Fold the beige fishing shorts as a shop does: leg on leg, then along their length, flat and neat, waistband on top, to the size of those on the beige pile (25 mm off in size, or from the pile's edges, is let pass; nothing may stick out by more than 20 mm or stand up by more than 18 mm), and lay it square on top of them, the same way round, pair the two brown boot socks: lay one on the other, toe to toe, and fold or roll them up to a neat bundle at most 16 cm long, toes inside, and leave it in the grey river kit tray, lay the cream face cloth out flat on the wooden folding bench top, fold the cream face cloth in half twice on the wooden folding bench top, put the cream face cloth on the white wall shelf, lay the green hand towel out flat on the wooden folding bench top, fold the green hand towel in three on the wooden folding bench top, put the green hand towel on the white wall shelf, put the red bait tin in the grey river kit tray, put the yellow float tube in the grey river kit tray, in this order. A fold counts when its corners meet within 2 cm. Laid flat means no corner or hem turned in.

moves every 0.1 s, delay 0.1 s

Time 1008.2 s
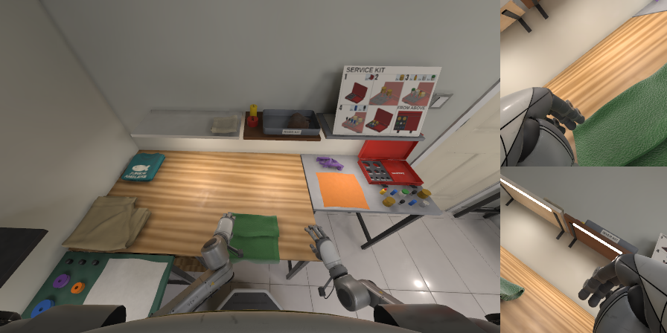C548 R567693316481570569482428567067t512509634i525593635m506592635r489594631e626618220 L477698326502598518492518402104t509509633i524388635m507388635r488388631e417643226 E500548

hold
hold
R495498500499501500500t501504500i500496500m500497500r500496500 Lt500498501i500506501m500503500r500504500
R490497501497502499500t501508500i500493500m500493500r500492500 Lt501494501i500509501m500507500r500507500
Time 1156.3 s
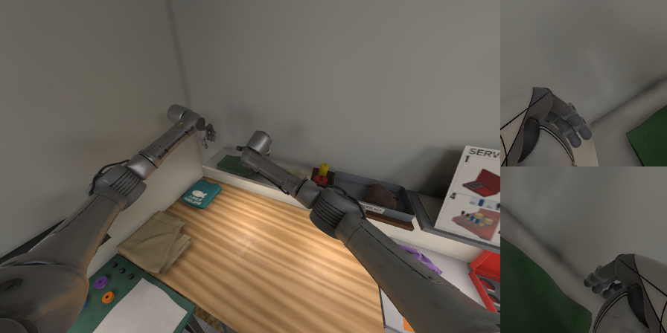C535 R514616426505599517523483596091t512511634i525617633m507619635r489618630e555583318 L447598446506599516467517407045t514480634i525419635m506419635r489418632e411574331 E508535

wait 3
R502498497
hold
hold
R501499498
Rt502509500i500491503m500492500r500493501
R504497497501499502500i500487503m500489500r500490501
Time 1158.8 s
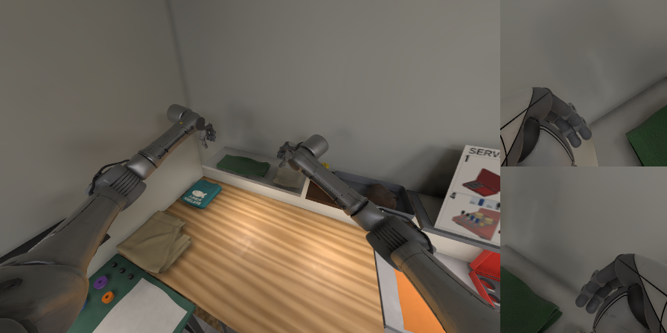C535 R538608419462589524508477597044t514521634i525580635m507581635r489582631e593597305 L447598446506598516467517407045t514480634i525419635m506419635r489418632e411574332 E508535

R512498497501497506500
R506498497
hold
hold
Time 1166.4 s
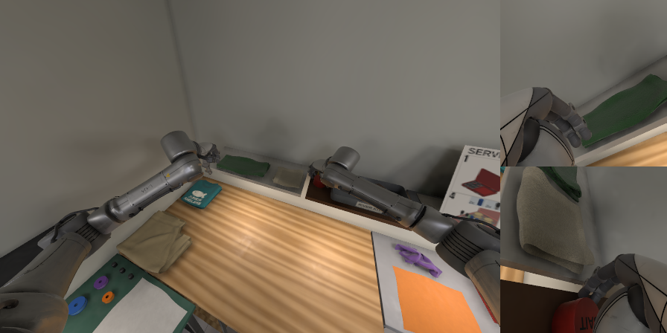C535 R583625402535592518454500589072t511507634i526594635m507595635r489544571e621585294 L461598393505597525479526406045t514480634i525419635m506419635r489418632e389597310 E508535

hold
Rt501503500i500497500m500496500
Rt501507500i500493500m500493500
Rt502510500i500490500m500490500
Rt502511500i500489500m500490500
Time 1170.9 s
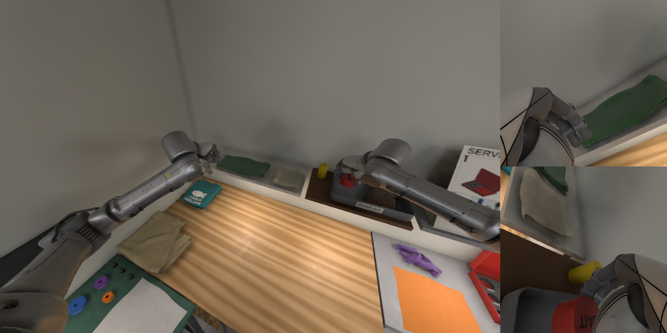C535 R603609384534592518453500589049t513518634i526584636m507583635r489546560e639575276 L461598393505597525479526406045t514480634i525419635m506419635r489418632e389597310 E508535

Rt500518497
Rt500518497
R499499499t499518497
Rt499517497
Rt499518497
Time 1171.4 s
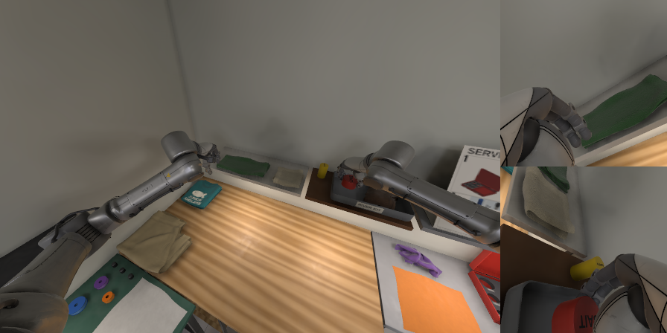C535 R604610383534592518454500589050t513518634i526584636m507583635r489546560e640575275 L461598393505597525479526406045t514480634i525419635m506419635r489418632e389597310 E508535

Rt499518497
R500503497t499518497
R501508495t499518497
R502511494t499518497
R502511495t499518497
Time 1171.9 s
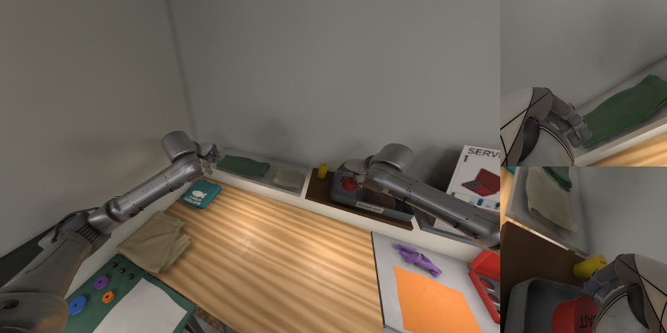C535 R605613382535592518454500589049t513518634i526584636m507583635r489546560e640576274 L461598393505597525479526406045t514480634i525419635m506419635r489418632e389597310 E508535

R502512496t499518497
R501513497t499518497
R500514497t499518497
R499513497t499518497
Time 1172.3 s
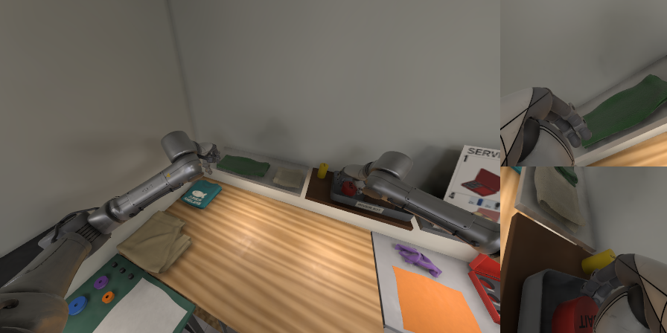C535 R605619381534592518454500589049t513518634i526584636m507583635r489546560e640579272 L461598393505597525479526406045t514480634i525419635m506419635r489418632e389597310 E508535

R499511497t499518497e498504501
R499509498t499518497
R500505499t499518497
Rt499518497i500491499
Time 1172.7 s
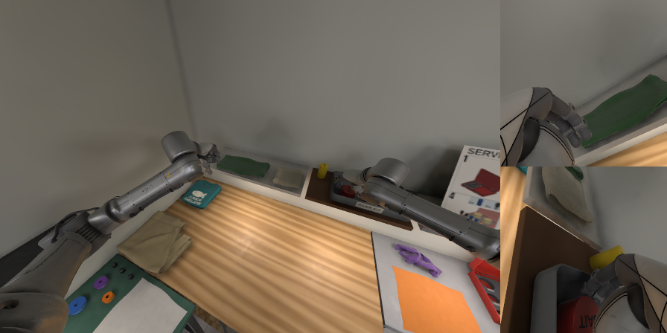C535 R605624381534592518454500589049t513518634i526584636m507583635r489546560e640581271 L461598393505597525479526406045t514480634i525419635m506419635r489418632e389597310 E508535

R500500499t499518497
R499500499t499517497
Rt499517497
Rt499518497
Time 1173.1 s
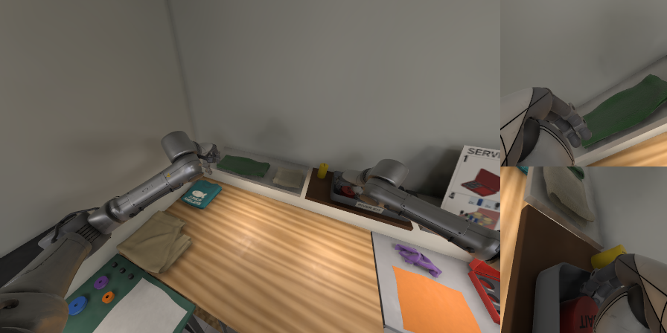C535 R605624381534592518454500589049t513518634i527583636m507583635r489546560e640582271 L461598393505597525479526406045t514480634i525419635m506419635r489418632e389597310 E508535

Rt499518497
Rt499518497
Rt499513498i499493499m500494499
Rt500504500i500498500m500498500
Rt500499500i500501500m500501500
hold
Ri500501500m500501500
Rt500499500i500501500m500501500
Rt500497500i500503500m500503500
Rt499494500i500506500m500506500r500499503
Rt499494500i499507500m500507500r500498506
Rr500497507
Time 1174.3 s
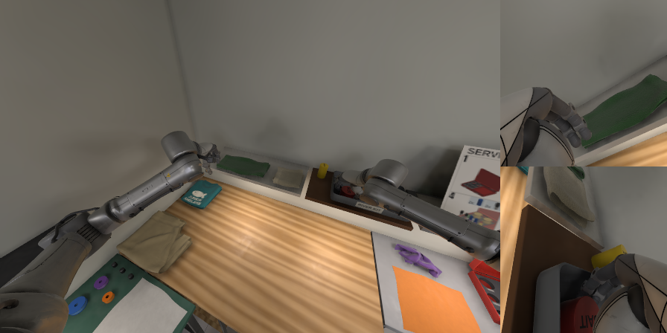C535 R605624381534592518454500589062t512512634i527590636m507589635r489546562e640582271 L461598393505597525479526406045t514480634i525419635m506419635r489418632e389597310 E508535

Rr500498507
hold
Rr500500503
hold
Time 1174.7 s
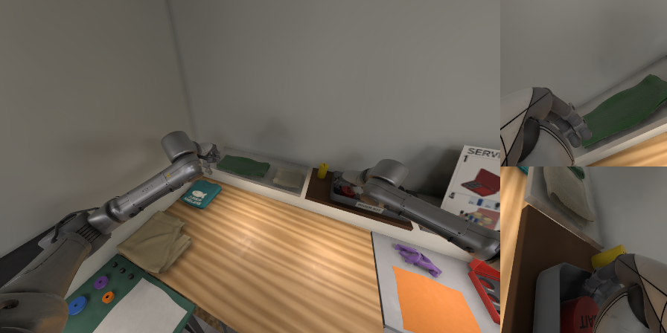C535 R605624381534592518454500589068t512509634i526593636m507592635r489543570e640582271 L461598393505597525479526406045t514480634i525419635m506419635r489418632e389597310 E508535

hold
R500497499
R500494499
R499489498
R499486498
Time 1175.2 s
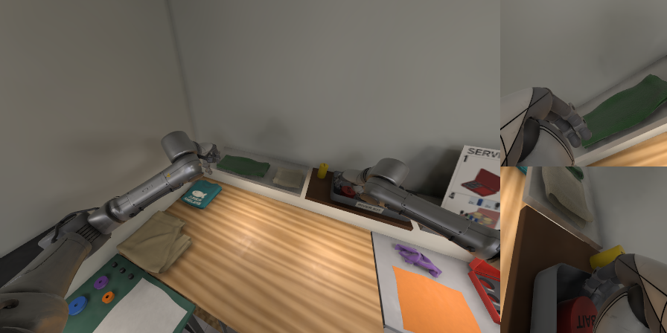C535 R605623381535592518454500589068t512509634i526593636m507592635r489543571e640581271 L461598393505597525479526406045t514480634i525419635m506419635r489418632e389597310 E508535

R499484499
R499483499
R499480501500499500500
R497478504500498500500
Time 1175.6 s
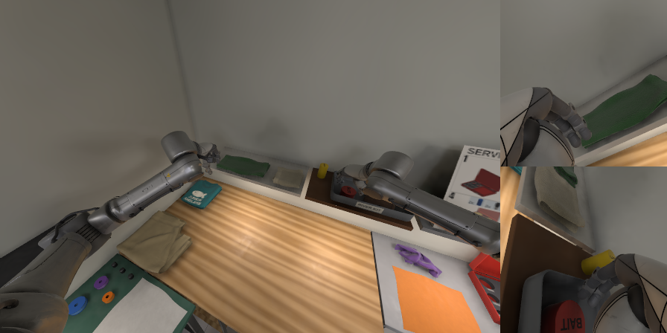C535 R605616381534592518453500588068t512509634i526593636m507592635r489543571e641578272 L461598393505597525479526406045t514480634i525419635m506419635r489418632e389597310 E508535

R494478508500497500500
R492478512500497500500
R490482515500497500500
R489486516500497499500
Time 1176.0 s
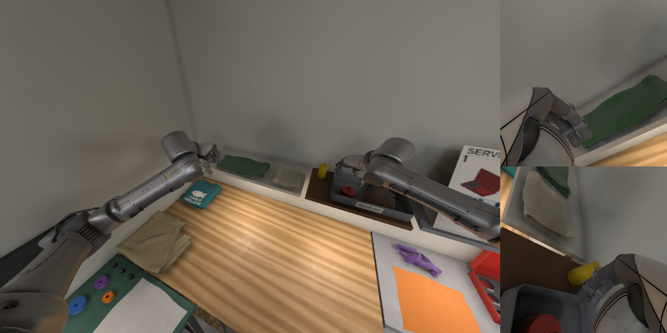C535 R603608385534592519450500586068t512509634i526593636m507592635r489543571e640574276 L461598393505597525479526406045t514480634i525419635m506419635r489418632e389597310 E508535

R487490519501496499500
R485492521501495500500
R484494523501495500500
R484495525501496499500
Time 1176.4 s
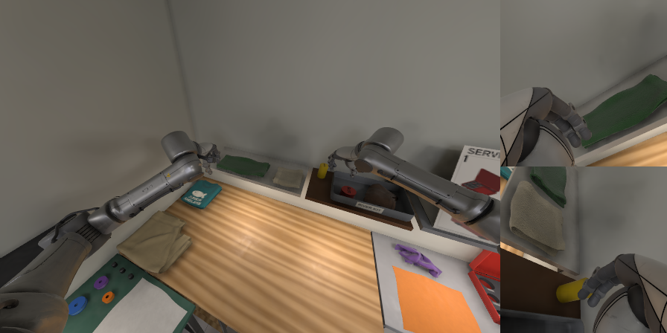C535 R597604394533592522444500583068t512509634i526593636m507592635r489543571e635572284 L461598393505597525479526406045t514480634i525419635m506419635r489418632e389597310 E508535

R485496524501496499500
R487497522501496499500
R490499520501496500500
R493502518501496500500
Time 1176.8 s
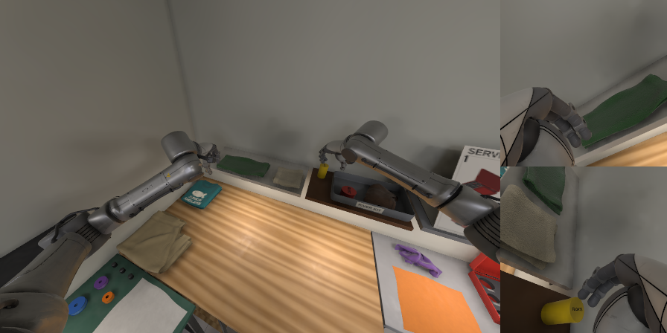C535 R592603405533591524440501580068t512509634i526593636m507592635r489543571e627571293 L461598393505597525479526406045t514480634i525419635m506419635r489418632e389597310 E508535

R496505517501497500500
R497507516501497500500
R498507512
R499506507500498500500
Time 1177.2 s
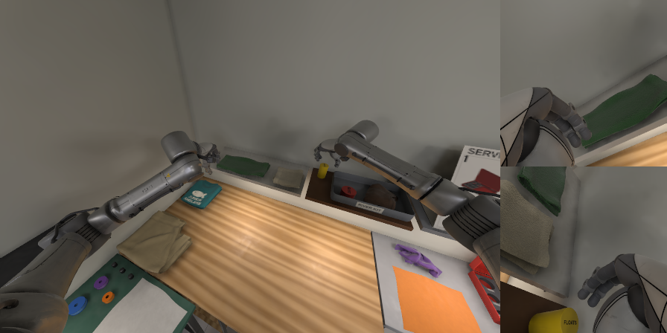C535 R590606413531591526436500577068t512509634i526593636m507592635r489543571e621571299 L461598393505597525479526406045t514480634i525419635m506419635r489418632e389597310 E508535

R499502503
hold
hold
hold
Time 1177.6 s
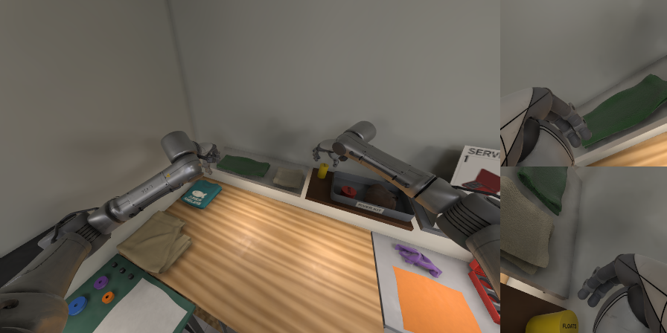C535 R589607414531592526435501576068t512509634i526593636m507592635r489543571e619571300 L461598393505597525479526406045t514480634i525419635m506419635r489418632e389597310 E508535

R501502499t500501500i500499500m500498500
R501505500t501504500i500496500m500495500
R501508501m500495500
R501509501t501504500i500496500
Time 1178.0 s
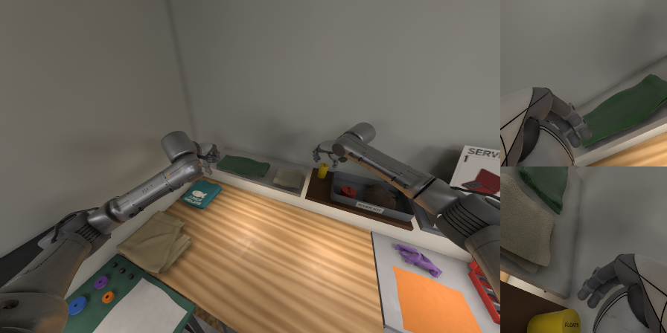C535 R590609415531592526435500576063t512511634i526590636m507589635r489543571e619572301 L461598393505597525479526406045t514480634i525419635m506419635r489418632e389597310 E508535

R500510500t500501500i500499500
R500511499t500507499i500497499m500496499r500500499
R500511498t500502500i500498500m500499500r500500501
R500511498t500505500i500497500m500497500r500501500
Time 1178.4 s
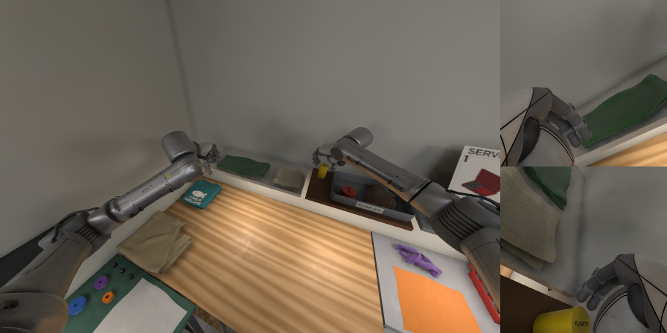C535 R590614416531591526435500576054t513516634i526587635m507585635r489543570e618574301 L461598393505597525479526406045t514480634i525419635m506419635r489418632e389597310 E508535

R500509499t500498500i500500501m500502500r500500501
R500506499
Ri500501500
R500500498
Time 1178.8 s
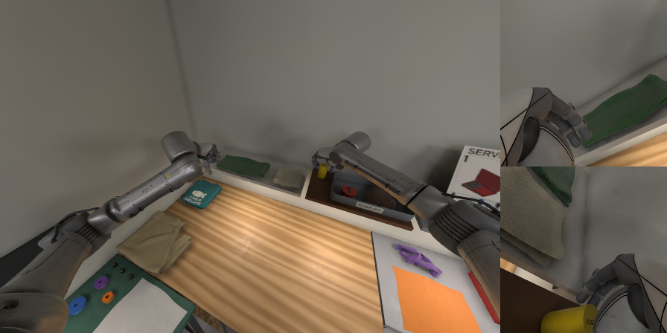C535 R590617416531592526435500576055t513515634i526587636m507587635r489543571e617576300 L461598393505597525479526406045t514480634i525419635m506419635r489418632e389597310 E508535

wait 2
Rt500502500i500498499m500499500
Rt501505500i500494499m500495500
Rt501509500i500491500m500492500
Rt502510500i500490500m500490500
Rt502510500i500490500m500489500
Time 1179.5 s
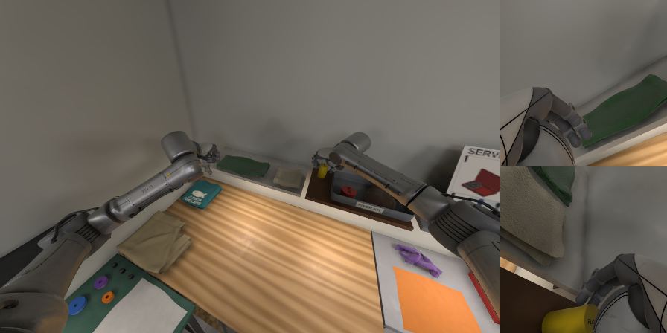C535 R590617416531591526435500576046t513519634i526581635m507582635r489543571e617577300 L461598393505597525479526406045t514480634i525419635m506419635r489418632e389597310 E508535

Rt501509500i500496500m500494500
Rt500498500i500501500m499500500
Rt500504499i499498499m500499499r500500499
Rt501509498i499495499m500495498r500500497
Rt501514497i499493499m500494498
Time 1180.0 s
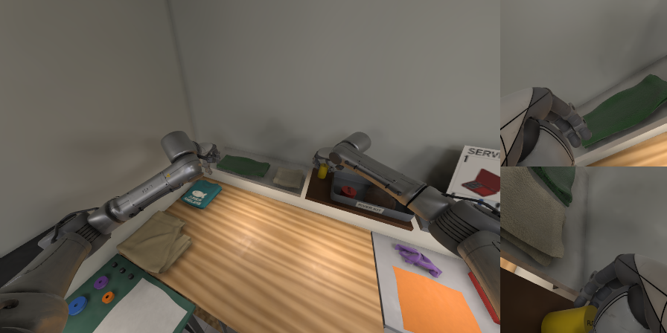C535 R590617416531591526435500576036t514524634i526576635m507576635r489543571e617577300 L461598393505597525479526406045t514480634i525419635m506419635r489418632e389597310 E508535

Rt501513497r500500497
Rt501514497i499492498m500493498r500500497
Rt501513497r500500497
Rt501513497r500500497
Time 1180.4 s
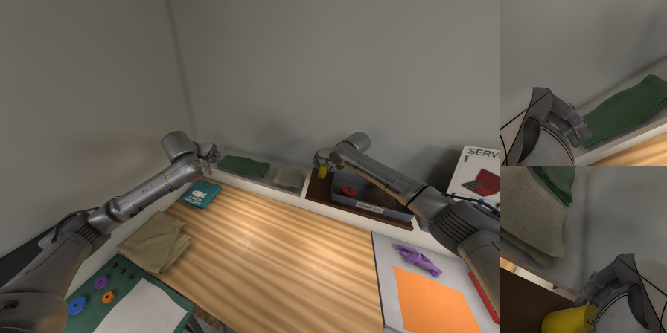C535 R590617416531591526435500576033t515526634i525575635m507575635r489543567e617577300 L461598393505597525479526406045t514480634i525419635m506419635r489418632e389597310 E508535

Rt501514497r500501497
Rt501514497i499493499r500501497
Rt501514497r500501497
Rt501514497
Rt500514497r500501498
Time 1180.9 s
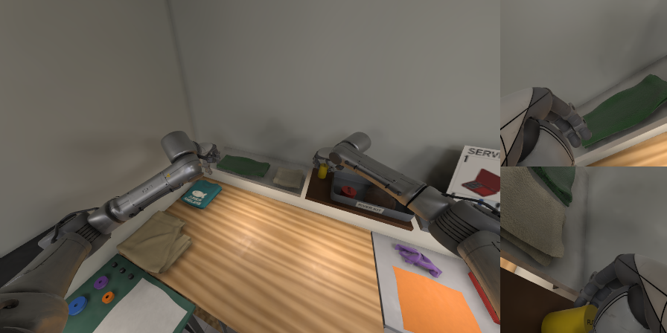C535 R590617416531591526435500576033t514526634i525575635m507575635r489544562e617577300 L461598393505597525479526406045t514480634i525419635m506419635r489418632e389597310 E508535

Rt500514497
Rt500514497r500502499
R500498498t500514497
R500495498t500514497
R499490498t500514497
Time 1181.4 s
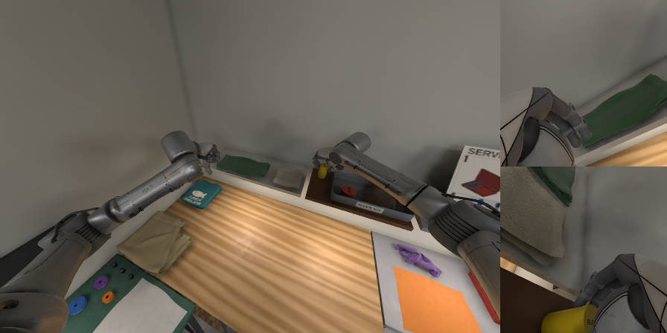C535 R590617416531591526435500576033t514526634i525575636m507575635r489546560e617577300 L461598393505597525479526406045t514480634i525419635m506419635r489418632e389597310 E508535

R499484498t500514497
R499480497t500514497
R499479497t500514497e500488503
R500479496t500514497e501487503
